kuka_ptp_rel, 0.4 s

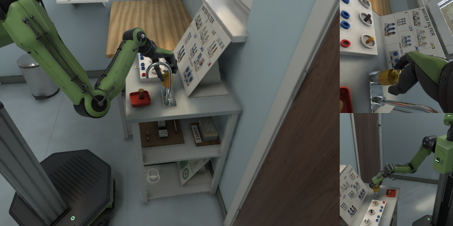R joints 3 26 117 -83 1, 483 -348 103, 0 -42 -91, 100 -4 2, 56, tips 15 11 125, 24 82 125, 6 82 125, -10 40 66. Torso joints 699. Base. Camera -195 -845 664, 59 42 -68, 59 -81 1

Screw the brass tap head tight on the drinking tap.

PTP_REL {A1 -0.68, A2 -1.09, A3 -1.28, A4 2.42, A5 -4.12}
GRIP(56.1)
